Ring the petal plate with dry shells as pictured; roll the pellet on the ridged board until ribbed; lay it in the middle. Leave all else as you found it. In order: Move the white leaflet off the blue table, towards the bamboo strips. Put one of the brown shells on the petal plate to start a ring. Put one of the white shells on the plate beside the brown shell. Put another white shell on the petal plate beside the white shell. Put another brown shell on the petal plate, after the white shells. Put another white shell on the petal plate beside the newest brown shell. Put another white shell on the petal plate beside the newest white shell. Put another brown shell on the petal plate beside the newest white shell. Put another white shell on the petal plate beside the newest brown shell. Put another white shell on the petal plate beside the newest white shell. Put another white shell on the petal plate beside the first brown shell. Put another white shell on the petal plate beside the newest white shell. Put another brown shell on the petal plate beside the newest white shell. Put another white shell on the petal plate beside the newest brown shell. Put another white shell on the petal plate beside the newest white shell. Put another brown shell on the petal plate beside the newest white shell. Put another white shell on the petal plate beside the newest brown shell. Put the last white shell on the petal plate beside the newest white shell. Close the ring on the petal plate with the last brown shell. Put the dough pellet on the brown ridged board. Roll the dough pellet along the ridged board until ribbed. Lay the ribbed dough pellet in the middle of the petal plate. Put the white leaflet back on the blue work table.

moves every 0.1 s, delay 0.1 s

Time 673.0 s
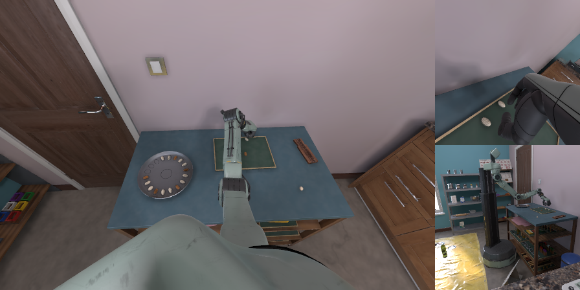C550 R541680421495600507589501546010t522536628i523577631m508553589r487548580e514635314

R518499508502506499500
R508499504
hold
hold
R499500500500500500500
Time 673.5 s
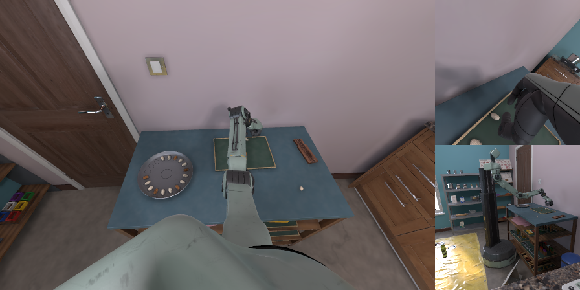C550 R546680423496599509591500541010t522536628i523577631m508553589r487548580e516633316

R500502501
R499514502
R499528503500501500500
R498532503
R498528503500501500500
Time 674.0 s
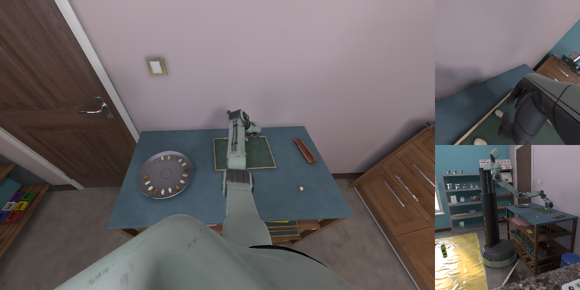C550 R546690424496600509591500540010t522536628i523577631m508553589r487548580e516631317

R499520502
R500510501
R500503500501500500500
hold
hold
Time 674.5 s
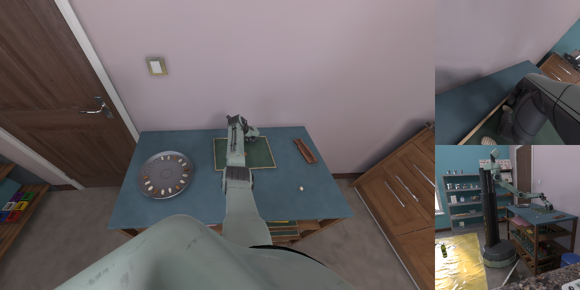C550 R546696425496599509592500540010t522536628i523577630m508553589r487548580e515630318

Rt500501500i500498500
Rt500505500i500495500
hold
Ri500495500
Ri500495500
Ri500495500
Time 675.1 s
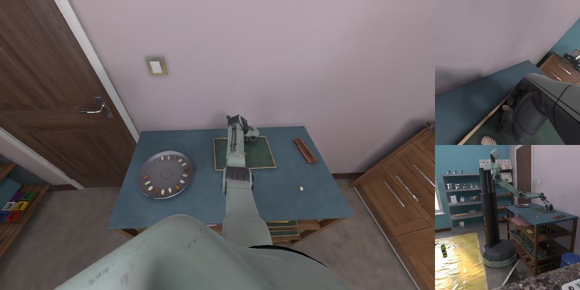C550 R546696425496599509592500540003t522540628i524572631m508553589r487548580e515630318

Rt500501500
Rt500499500i500499500
Rt501502498i501498498m500500497r500501498
Rm500499496r500500496
Rt501504499i501496499
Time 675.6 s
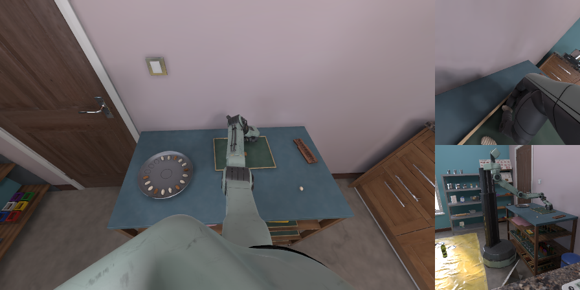C550 R546696425496599509592500540001t522540628i525569630m508553588r487549579e515630318

R500495500m500500496r500500496
R500489500t500503500m500500496r500500497
R500483500t500504499i500496498m500500496r500500497
R500478500m500500496r500501497
R500477500r500501497
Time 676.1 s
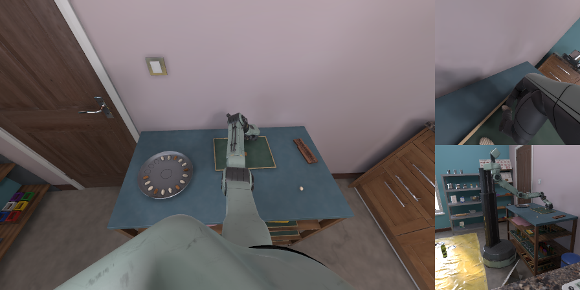C550 R545689425496599509592500540000t523541628i524568631m508552581r487549573e515631318

R500480500
R500489500m500501498r500501498
hold
hold
hold
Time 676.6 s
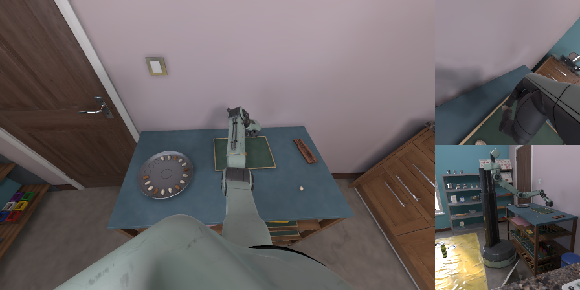C550 R545684425496599509592500540000t523541628i524568631m508553578r487550570e515631318

R491499496500498500500
R480498491499496500500
R467498486499493500500
R457498483499491501500
R452500481498490501500
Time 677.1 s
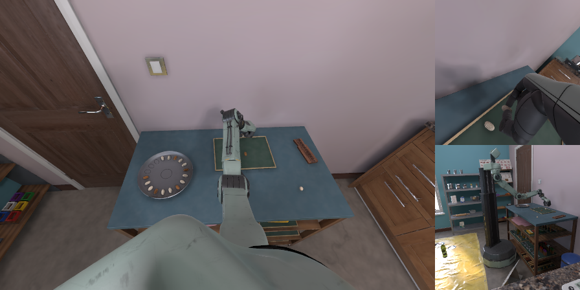C550 R529683418494600508586501550000t523541628i524568631m508553578r487550570e510638311

R450500480498489501500
R449501480498489501500
R449501480498489500500
R450500480498489500500
R449500479498489501500
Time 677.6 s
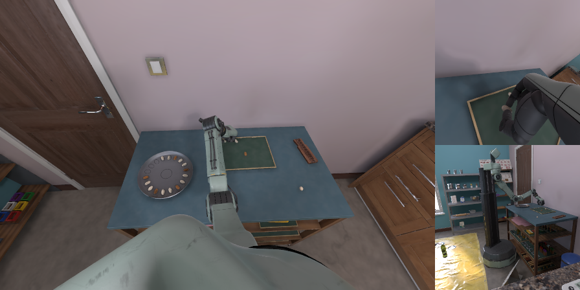C550 R504683408493600504575502566000t523541628i524568631m508553578r487550570e500647300

R449500479497489501500
R449500480497489501500
R449501480498489501500
R449501480498490501500
R449500480498490500500
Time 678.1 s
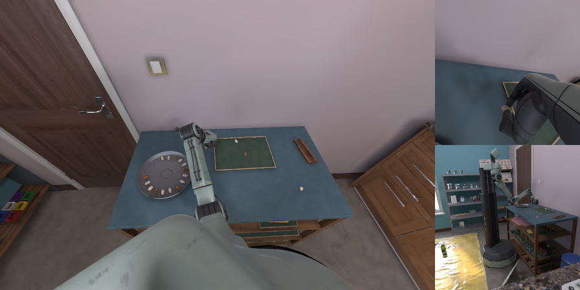C550 R475683396492600499560506580000t523541628i524568631m508553578r487550570e491651292

R450500480498489500500
R450500480498489500500
R449500480498489500500
R449499480498489500500
R449499480498489501500
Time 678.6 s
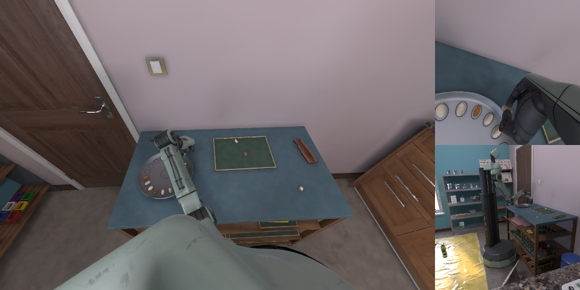C550 R447683385495600494543507590000t522541628i524568631m508553578r487550570e481651288

R449500480498489501500
R450500480498490500500
R450500480498490500500
R450501480498489500500
R452504481498490500500
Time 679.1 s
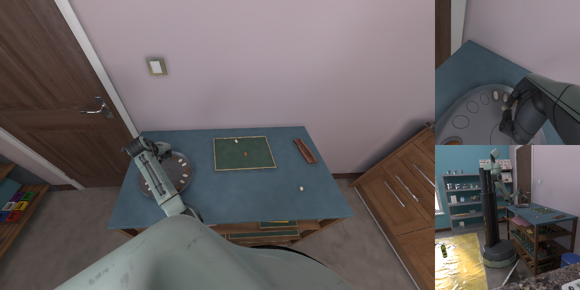C550 R416683372497599490521511597000t522541628i524568631m508553578r487550570e471648285

R458508483499491500500
R468511488499493500500
R479514492499496500500
R490516496500498501500
R498518499
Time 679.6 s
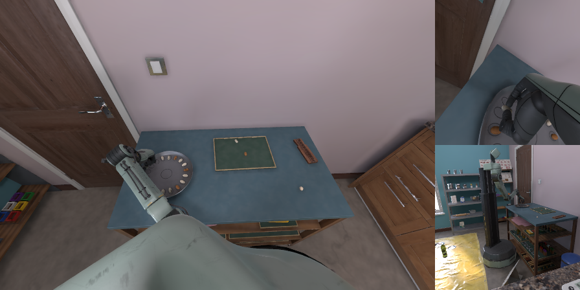C550 R404690367499599488513512598000t522541628i524568631m508553578r487550570e464646284

R501516500
R501510500t500502499
R500505500t500501500i500499499
Rt500499500i500501500
hold
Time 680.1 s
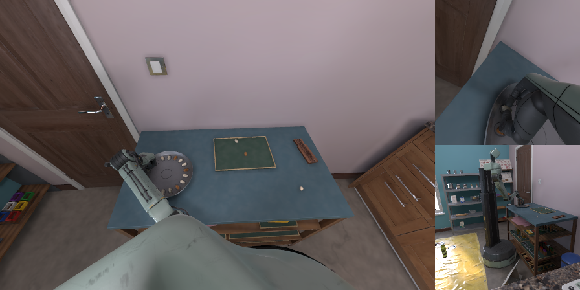C550 R404695367498599488513512598001t522541628i524569631m508553578r487550570e465647283

Rt500499500i500501500
Rt500499500i500501500
Rt500497500i499503500
Ri499505500m500500502r500499502
Rt500498500m500499506r500499506
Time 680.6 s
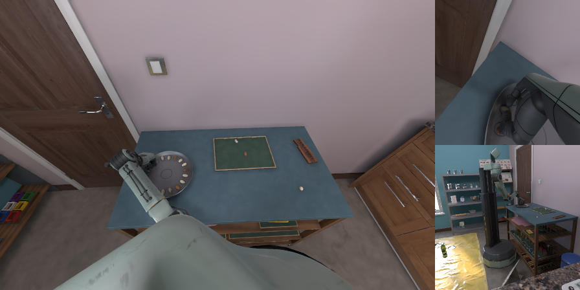C550 R404695367498599488513512599006t522538628i524572631m508553578r487550570e465647283

Rt500501500m500500507r500499507
Rt500501500i500501499m499500507r500499507
Rm499500506
Rm500500503r500500503
Rm500500502
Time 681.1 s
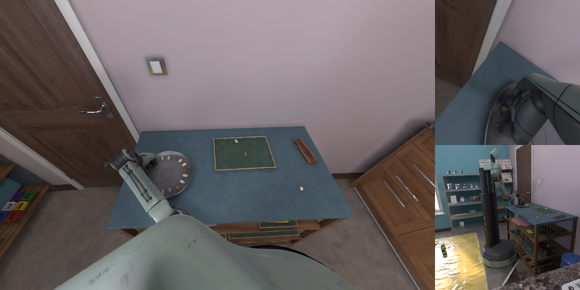C550 R404695367498599488513512599006t522538628i524575630m508553588r487549579e465647283

Rm500500501r500500501
hold
R501495500m500500501
R501489500
R500483500
R501478500
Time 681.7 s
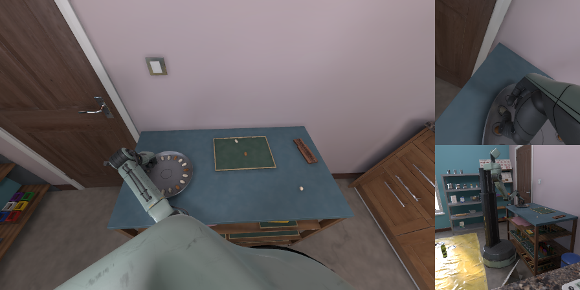C550 R404690367498599488513512599006t522538628i524575630m508553589r487549580e465647283

R509477503500502500500
R519479508500505500500t500497500i500502500
R531484513500507500500i500503500
R541488518501509499500
R547494519501511499500
